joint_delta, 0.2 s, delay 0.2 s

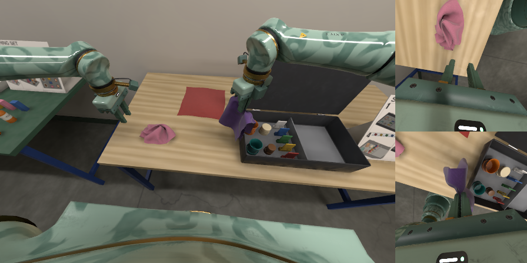R joints 103 30 -99 97 -116 102 2, 479 -125 263, 1 -1 -100, 54 -84 1, 4. L joints 117 59 -124 109 -109 86 -70, 441 316 220, 0 0 -100, -100 3 0, 30. Torso joints 380. Base. Head 5 55. Camera 124 6 606, 57 5 -82, 9 -100 0

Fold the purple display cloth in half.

R536614459523508484277496 L500500500500500500500500 B500500500 E500500
